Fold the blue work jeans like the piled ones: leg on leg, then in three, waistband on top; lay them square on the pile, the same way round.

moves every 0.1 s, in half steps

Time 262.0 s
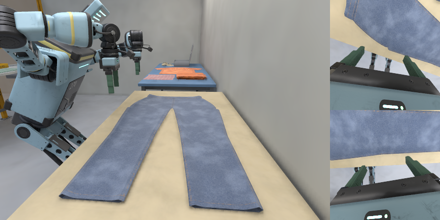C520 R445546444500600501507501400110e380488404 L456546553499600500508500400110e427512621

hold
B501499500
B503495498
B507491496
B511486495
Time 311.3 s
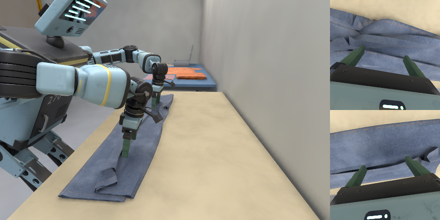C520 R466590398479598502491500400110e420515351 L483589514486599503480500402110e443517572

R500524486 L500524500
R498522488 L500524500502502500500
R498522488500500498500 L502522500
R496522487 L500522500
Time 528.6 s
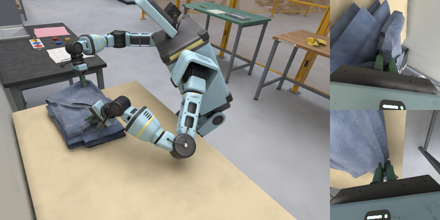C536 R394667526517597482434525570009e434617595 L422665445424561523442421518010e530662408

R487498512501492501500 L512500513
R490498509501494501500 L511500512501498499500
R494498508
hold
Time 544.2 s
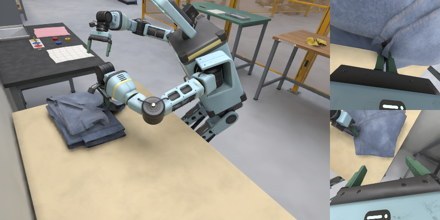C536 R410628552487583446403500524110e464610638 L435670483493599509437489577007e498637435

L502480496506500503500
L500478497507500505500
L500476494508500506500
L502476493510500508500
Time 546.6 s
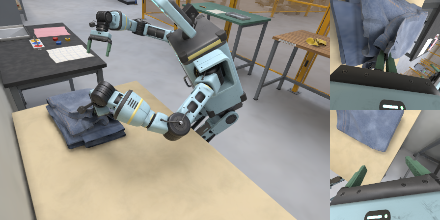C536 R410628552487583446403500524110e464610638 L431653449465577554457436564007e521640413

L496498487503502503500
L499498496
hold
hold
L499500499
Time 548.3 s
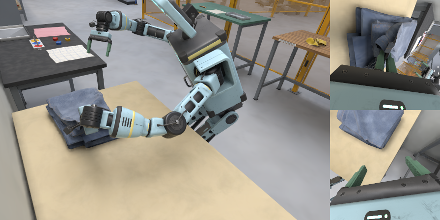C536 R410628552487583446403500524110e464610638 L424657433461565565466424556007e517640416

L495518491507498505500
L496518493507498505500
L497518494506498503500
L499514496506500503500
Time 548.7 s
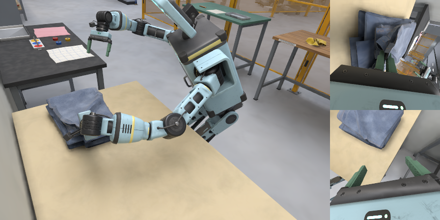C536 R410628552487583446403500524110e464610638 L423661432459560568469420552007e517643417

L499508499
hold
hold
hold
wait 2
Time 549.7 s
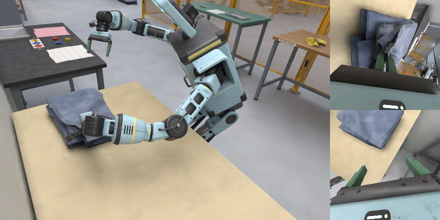C536 R410628552487583446403500524110e464610638 L423663433457561567468421551007e519644416

L502504509499496499500
L498498504500498500517
L497494503
L497494506500500500505
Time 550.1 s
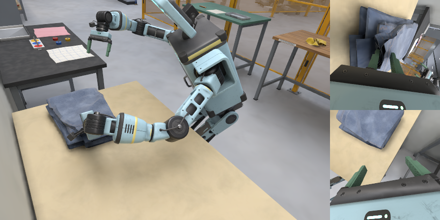C536 R410628552487583446403500524110e464610638 L423663434456561566466421551030e520645416

L500496503499500499500
L501498499496500498500
L508500488494498497500
L514502479493496495500
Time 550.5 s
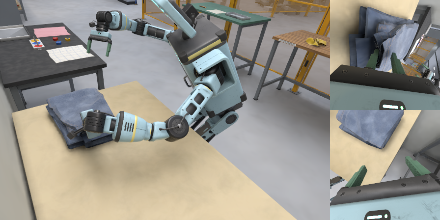C536 R410628552487583446403500524110e464610638 L424663434457564564465423553035e521644415

L521502470492496494500
L526500466492496494500
L527496462492496494500
L529492460493496495510
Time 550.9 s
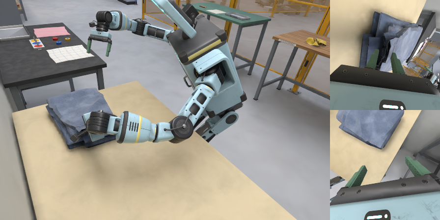C536 R410628552487583446403500524110e464610638 L429663427458569559460428556035e525642412

L529482463493496495500
L527472467492494494513
L520460477493494495500
L513454488496496496513
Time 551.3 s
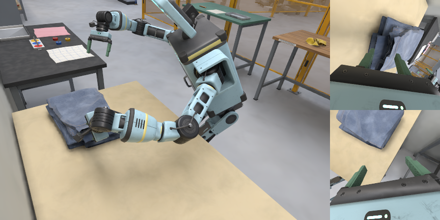C536 R410628552487583446403500524110e464610638 L435657420458574553455432558057e529638408

L509452495496496496500
L507450499495496494511
L506450500495496494500
L504452502494494497507
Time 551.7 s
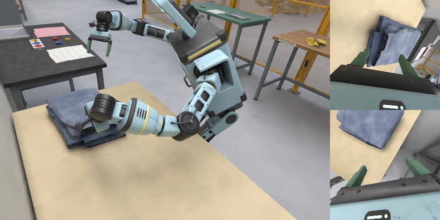C536 R410628552487583446403500524110e464610638 L436646419460577549451436559081e528633407

L503454506496494498500
L501454507497496497507
L498454513497496497500
L498454515496496496508
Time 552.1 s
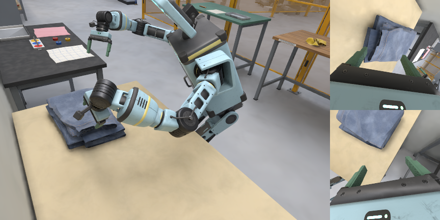C536 R410628552487583446403500524110e464610638 L437636421459579545447439559095e526628407

L496456520496496496500
L495456521497496497507
L492458524497496497500
L492462524497496497500
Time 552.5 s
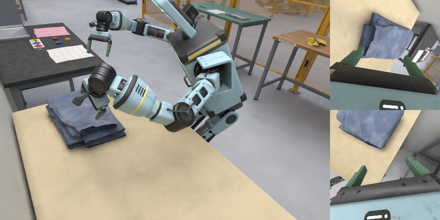C536 R410628552487583446403500524110e464610638 L435627425460581542443442559110e521623409

L494476517
hold
hold
hold
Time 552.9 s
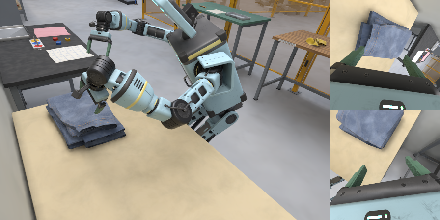C536 R410628552487583446403500524110e464610638 L435624427460582541442443558110e519622410

L512502492501500501500
L524502481503500503500
L533504470503498503500
L537504469504498504500
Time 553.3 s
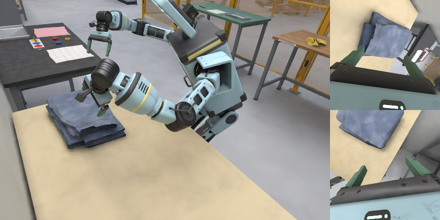C536 R410628552487583446403500524110e464610638 L438624425459581542443441558110e524623407

L540504467504498504500
L543504464504498504500
L544504462504498504500
L544506462505500506500
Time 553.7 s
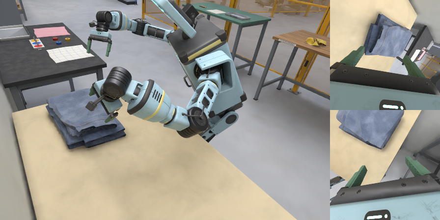C536 R410628552487583446403500524110e464610638 L448625416455578543444437555110e535625403

L543506464506500503500
L540504467506498503500
L534504472
L527504479503498503500
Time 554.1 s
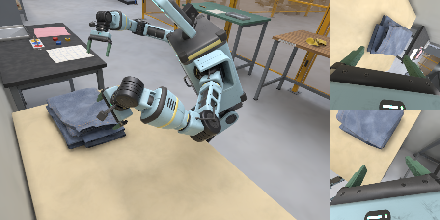C536 R410628552487583446403500524110e464610638 L457626409452575546446434552110e546625399

L516502488
hold
hold
hold
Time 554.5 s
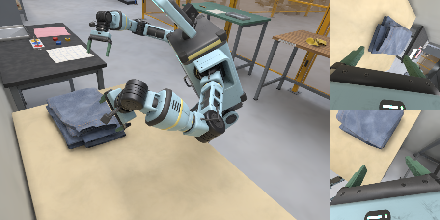C536 R410628552487583446403500524110e464610638 L459626408451574546446433551110e549625399

hold
hold
hold
hold
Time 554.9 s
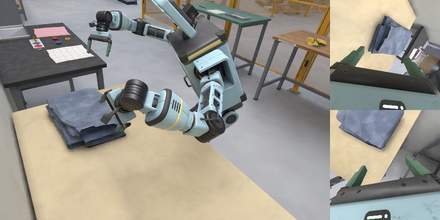C536 R410628552487583446403500524110e464610638 L459626408451574546446433551110e549625399

hold
hold
hold
hold
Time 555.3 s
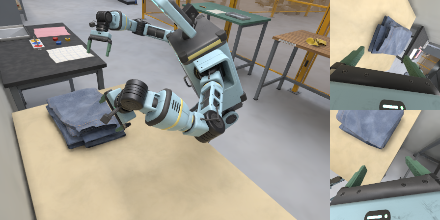C536 R410628552487583446403500524110e464610638 L459626408451574546446433551110e549625399

done
